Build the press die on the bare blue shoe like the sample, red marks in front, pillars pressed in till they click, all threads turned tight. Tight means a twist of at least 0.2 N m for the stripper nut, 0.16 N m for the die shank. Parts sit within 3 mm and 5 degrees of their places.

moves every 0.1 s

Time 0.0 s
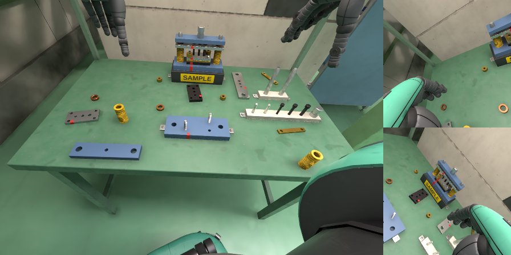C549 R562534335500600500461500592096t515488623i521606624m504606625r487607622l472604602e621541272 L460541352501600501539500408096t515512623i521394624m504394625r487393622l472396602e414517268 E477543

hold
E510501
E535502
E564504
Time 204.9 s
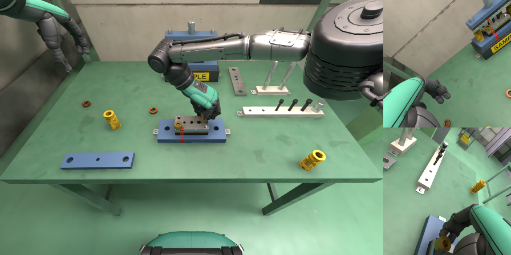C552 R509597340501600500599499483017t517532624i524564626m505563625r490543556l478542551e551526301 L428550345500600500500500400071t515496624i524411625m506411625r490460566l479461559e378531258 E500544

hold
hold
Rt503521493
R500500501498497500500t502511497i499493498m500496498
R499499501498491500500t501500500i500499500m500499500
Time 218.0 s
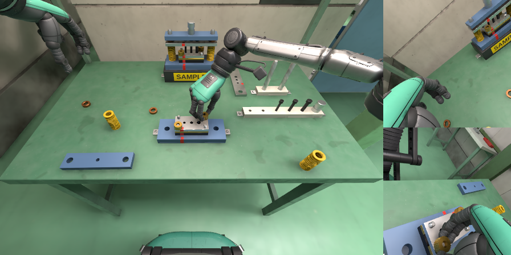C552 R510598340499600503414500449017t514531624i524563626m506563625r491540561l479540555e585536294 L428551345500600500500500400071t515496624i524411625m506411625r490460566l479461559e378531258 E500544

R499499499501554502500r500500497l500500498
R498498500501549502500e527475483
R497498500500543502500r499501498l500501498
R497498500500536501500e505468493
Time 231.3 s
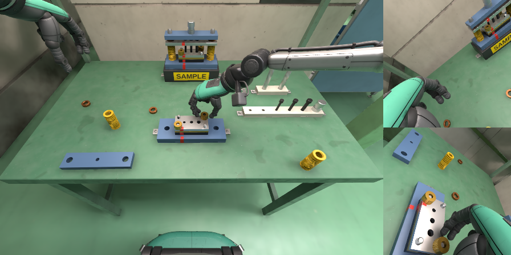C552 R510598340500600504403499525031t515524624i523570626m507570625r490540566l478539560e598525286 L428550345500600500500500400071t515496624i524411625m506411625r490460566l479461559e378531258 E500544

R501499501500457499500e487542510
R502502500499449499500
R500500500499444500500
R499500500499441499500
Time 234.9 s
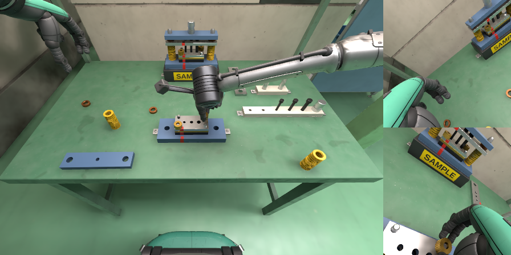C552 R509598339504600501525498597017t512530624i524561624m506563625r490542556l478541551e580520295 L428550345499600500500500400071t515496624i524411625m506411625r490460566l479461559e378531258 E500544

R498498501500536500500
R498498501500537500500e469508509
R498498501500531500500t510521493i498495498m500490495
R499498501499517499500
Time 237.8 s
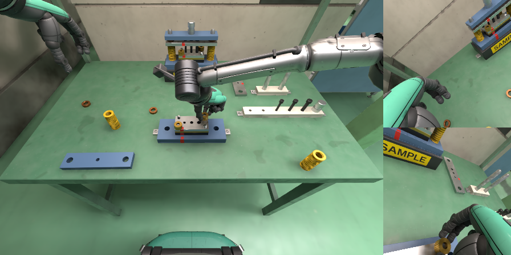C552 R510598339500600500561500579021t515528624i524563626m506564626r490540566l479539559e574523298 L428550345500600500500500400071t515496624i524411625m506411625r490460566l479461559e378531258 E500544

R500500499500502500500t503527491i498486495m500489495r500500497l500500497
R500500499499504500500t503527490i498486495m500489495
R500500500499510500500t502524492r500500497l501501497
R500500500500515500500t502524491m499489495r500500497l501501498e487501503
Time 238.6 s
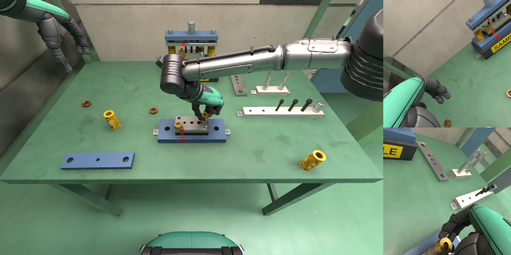C552 R510598340500600500584500554017t511531624i524561625m506565625r490540560l479540554e566526300 L428551345500600500500500400071t515496624i524411625m506411625r490460566l479461559e378531258 E500544

R501500499500518500500t510528489i497486495m499486494l500501498
R501500500500519500500t511531487i497484494m499484493r500501498l500501498
R501500500499519500500t512532486i497483493m500484492r500501498
R501500499499519500500e489504501
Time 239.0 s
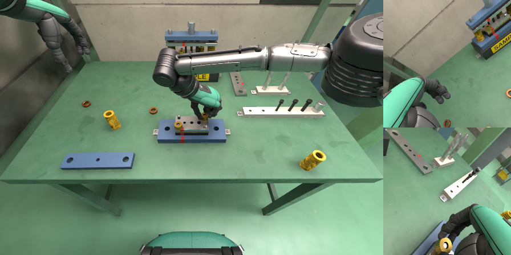C552 R510598340500600500596500527015t509532623i525559625m506564625r490542557l478541551e561529300 L428551345500600500500500400071t515496624i524411625m506411625r490460566l479461559e378531258 E500544

R500500499500518500500r500501499
R500500500500518500500t514532486i495485494m499483492r500501499e487501501
R500500500500519500500e487497500
R500500499500518500500t517532486
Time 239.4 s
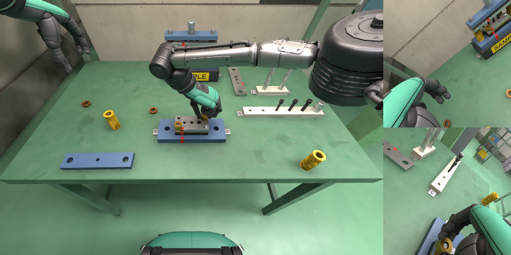C552 R510598340500600500600500500015t508532623i524559625m507565625r490543556l478541551e556529301 L428550345500600500500500400071t515496624i524411625m506411625r490460566l479461559e378531258 E500544

R500500499500512500500e493499500
R500500499500506500500t518533485
hold
Rt520533485
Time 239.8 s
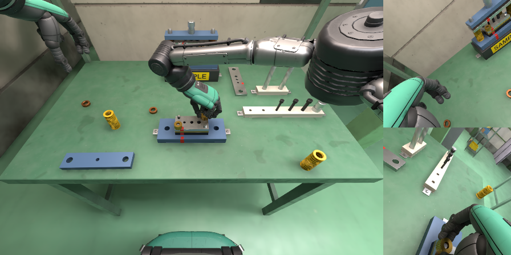C552 R510598340501600501600499492015t516532624i524559625m507565625r490543556l478541551e554529300 L428550345500600500500500400071t515496624i524411625m506411625r490460566l479461559e378531258 E500544

hold
Rt501525488m499481491
R496498497500500501500t495512495i498487495m499486495
R496498499t493502499i500494497m499493497r500499502l500500501
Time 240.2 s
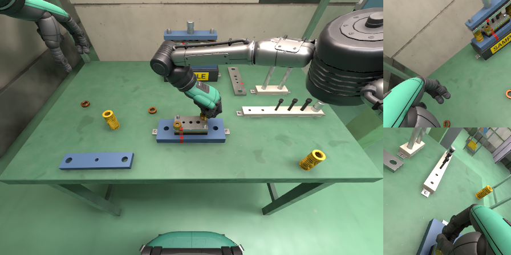C552 R511598341501600500600499491000t528551617i522556624m506559624r490543556l478541551e554529301 L428550345499600500500500400071t515496624i524411625m506411625r490460566l479461559e377531258 E500544

R497499501500500500500t490485505i501507500m499505500r500498506l501498505
Rt488472507i501515501m500512501
R497498500t488471508i501515502m501513502l501498506
R497491498t487468507r500500502e498493500
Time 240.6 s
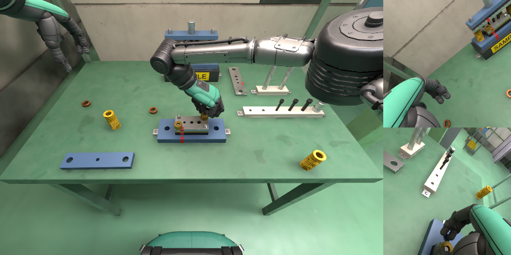C552 R511597341501600500600499491028t519528624i524571625m506571625r490541562l479539557e554529300 L428550345500600500500500400071t515496624i524411625m506411625r490460566l479461559e378531258 E500544

R498484498500497500500t488479502m500503501r500500502l500500503e499483499
R499483499500488500500t497494500r500500502e504476497
R499490499500479500500t501503500r500500502e508479497
R500495499500472500500t503506500r500500502
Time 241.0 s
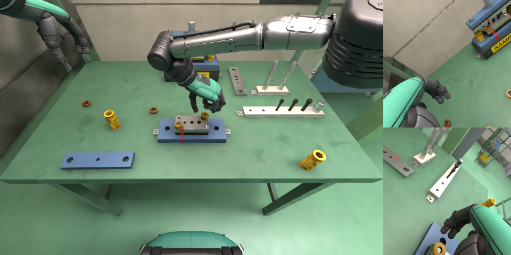C552 R510592341501600500599499512039t513519625i524573626m506573626r490541564l479539559e555521300 L428550345500600500500500400071t515496624i524411625m506411625r490460566l479461559e378531258 E500544

R499499499500468500500
R499499499500467500500r500500501
R499499499500468500500
R499499498500468500500
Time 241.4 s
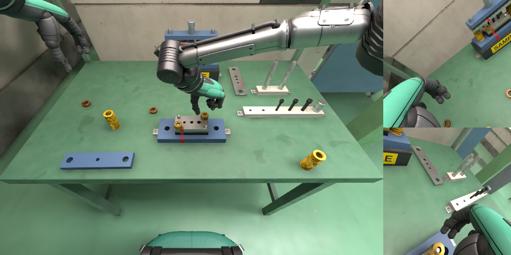C552 R510592340501600500582499557037t515521625i524573626m506573626r490541566l479539560e564516298 L428550345500600500500500400071t515496624i524411625m506411625r490460566l479461559e378531258 E500544

R499499498500468501500
R499499499500470501500
R499500499500474500500
R500500499500480500500
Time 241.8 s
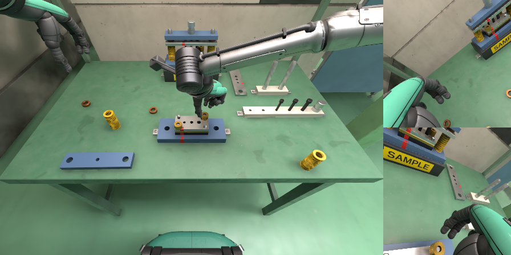C552 R509592340500600500551500586036t515521625i524573626m506573626r490541566l479539560e573514296 L428550345500600500500500400071t515496624i524411625m506411625r490460566l479461559e378531258 E500544

R500500499500487500500
R500499500500494500500
hold
hold
hold
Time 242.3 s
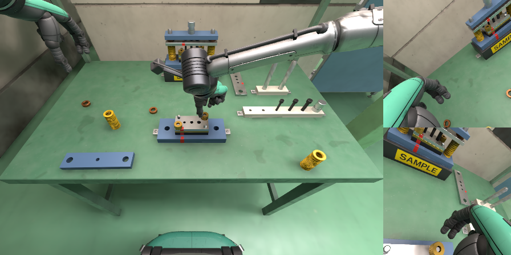C552 R509592340500600500544500590036t515521625i524573626m506573626r490541566l479539560e576514295 L428550345500600500500500400071t515496624i524411625m506411625r490460566l479461559e378531258 E500544

R501505499500500501500t500504499i500497499m500498499
R502511498500499501500t501508498i499495499m500496499r500500499l500500499
R502514498t500503500i500498500m500499500r500500501l501500500
R501514500t500498500m500500501r500500501l501500500
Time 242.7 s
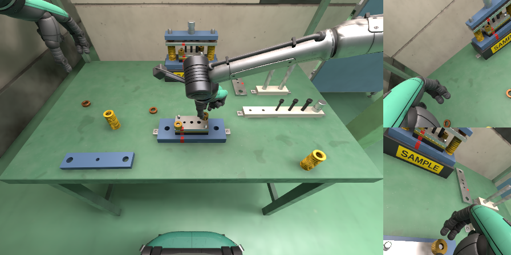C552 R510595339499600500543500590028t515527624i523569625m506570625r490540565l479539559e577516295 L428550345500600500500500400071t515496624i524411625m506411625r490460566l479461559e378531258 E500544

R501509500l500500501
Rt500498500
hold
hold
R500500500t500504501i500494500m500494500
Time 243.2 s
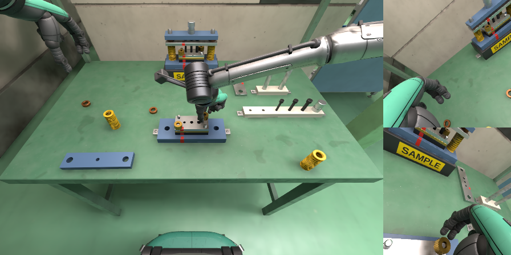C552 R510598339499600500543500590032t515523624i524570626m506571626r490540566l479539560e577517296 L428550345500600500500500400071t515496624i524411625m506411625r490460566l479461559e378531258 E500544

R500500500500501499500
Rt500505500i500494500m500494500
Rt500506500i500494500m500494500
Rt500506500i500498500m500494500
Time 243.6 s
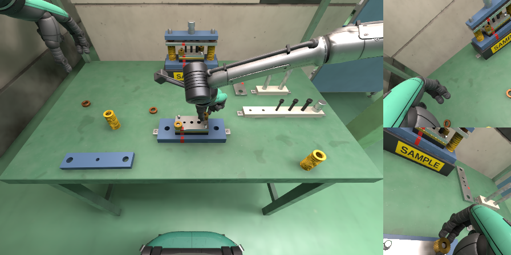C552 R510598339500600500544500590021t515528625i524564626m506564626r490540566l479539560e576517296 L428550345500600500500500400071t515496624i524411625m506411625r490460566l479461559e378531258 E500544

R500500500500501500500t500507498i499496498m500496498r500500499l500500499
R499500500500502500500t502520493i498489496m500491495r500500497l500500497
R499500500500504500500t503532486i497483494m499485492l501500497e495498501
R499499500500510500500t504534485i497482494m499484492r500500497e492498502
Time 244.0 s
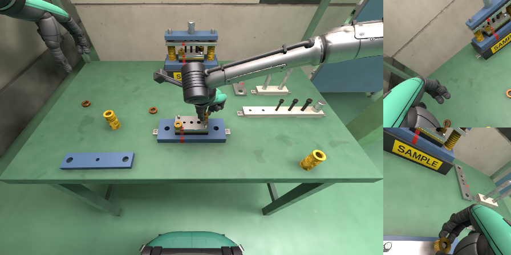C552 R510598339500600500547500588017t515530624i524562625m506563625r490540564l479539558e575517296 L428550345500600500500500400071t515496624i524411625m506411625r490460566l479461559e378531258 E500544

R500499500500515500500t504534485i497481493m499483492r500500497l501501497
R500499500500518500500
R500499500500519500500r500500497l500500498
R500499500500518500500t507533485r500500497l500500498
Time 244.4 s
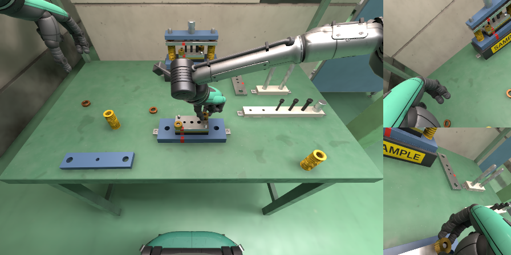C552 R510598339500600500570500572015t511531624i525560625m505563625r491540560l479540554e570519298 L428550345500600500500500400071t515496624i524411625m506411625r490460566l479461559e378531258 E500544

R500499500500518500500
R500500500500518500500t511533485i496484493r500501497l500501498e485504503
R500500499500519500500
R500499499499519500500t514533485i496485494m500481491r499501498l500501498
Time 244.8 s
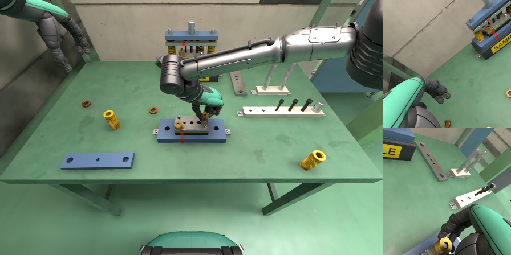C552 R510598340500600500586499551014t508532623i525560625m505563625r491541557l479541552e564521299 L428550345500600500500500400071t515496624i524411625m506411625r490460566l479461559e378531258 E500544

R500499500499518500500
R501499500500518500500t516532486i495483493r499501499l500501499
R501499500500519500500
R501499499500519500500t520532486r500502499
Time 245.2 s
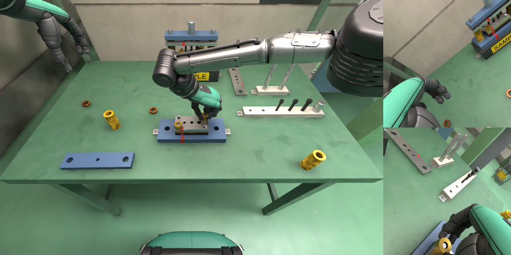C552 R510598340501600500597499526013t505533623i524561625m504561625r490542556l478542551e559525300 L428550345500600500500500400071t515496624i524411625m506411625r490460566l479461559e378531258 E500544

R499499500500518501500e489504501
R499499502500513501500t520532485i496480492m501485493
hold
R498499504501502500500t520532485i497478491m501490495
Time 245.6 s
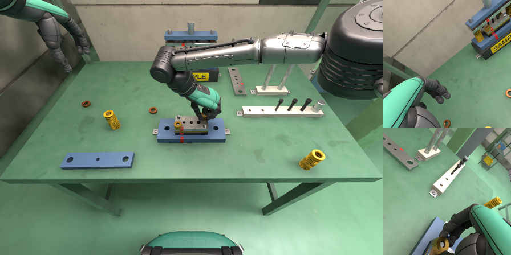C551 R510598339501600499599500512012t508534623i523563626m505557624r490543556l478542551e557526301 L428550345499600500500500400071t515496624i524411625m506411625r490460566l479461559e378531259 E500544

hold
hold
hold
R499499503t511517495i498488496m500494498
R500499500500500500500t499500500i499500500m499500500
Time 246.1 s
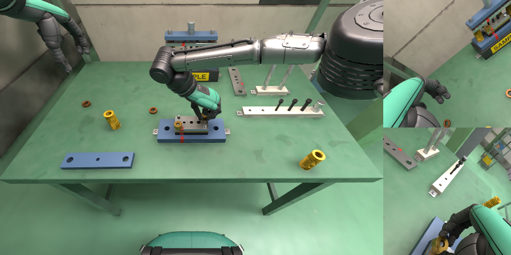C552 R510598339501600500599499511012t509533623i524563626m506558624r490543556l478542551e557526301 L428550345500600500500500400071t515496624i524411625m506411625r490460566l479461559e378531259 E500544

Rt500499500i500501500m500501500
R499498500t500499500i500501500m500502500
R500489500t501498500i500501500m500502500
R500480500500497500500t501497500i499502500m500503500
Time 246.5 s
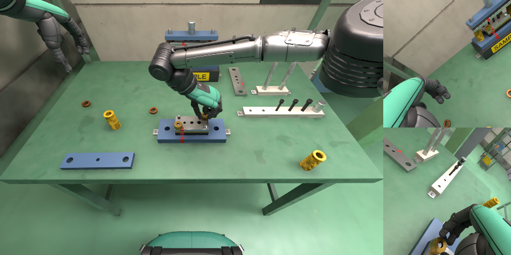C552 R510595338501600500599499511017t508531623i524566626m505560624r490543556l478542551e557525300 L428550345500600500500500400071t515496624i524411625m506411625r490460566l479461559e378531258 E500544

R500483500500486500500t503491500i499507499m500509500r500498504l500499503
R500493500500475500500t504491501i500507499m501511501
R500498500500468500500t505493501r500498507l501498506e518485496
R500499500500465500500i500501500r500500504l500499503
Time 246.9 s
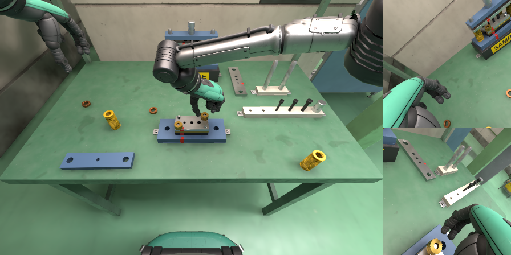C552 R510592338501600500588499548035t513522624i524573625m506571625r490541562l478540556e563520299 L428550345500600500500500400071t515496624i524411625m506411625r490460566l479461559e378531258 E500544

R500499501500465500500m500502500r500500504l500500503
R500499501500465500500t501500500l500500502
R500499500500464500500t501500500r500500502e527492492
R501500500500464500500r500500502
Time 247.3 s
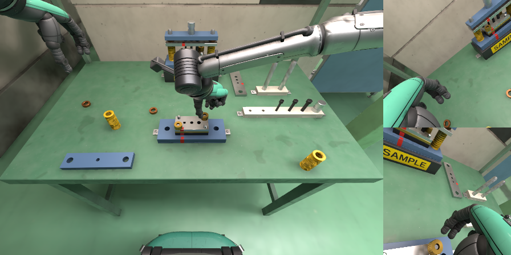C552 R510592339502600500551499586036t515521624i523572625m506572625r490541565l478540558e573516297 L428551345500600500500500400071t515496624i524411625m506411625r490460566l479461559e378531258 E500544

R501499500500465501500l501500501
R501500500499465500500r500499501e530496488
R500499501500465500500
R500499501500465500500l500499501
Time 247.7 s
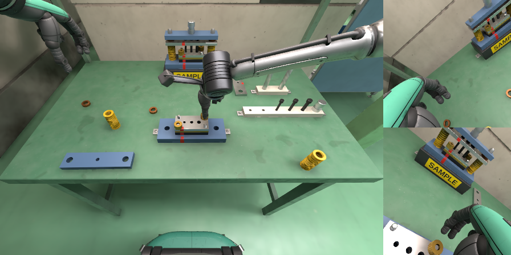C552 R510592339501600500502500600036t515521624i523572625m506572625r490540566l479540559e586514291 L428550345500600500500500400071t515496624i524411625m506411625r490460566l479461559e378531258 E500544

R501499500500465500500e527500486
R501500500500465501500
R501500500499465501500
R501500501499464500500e515500490
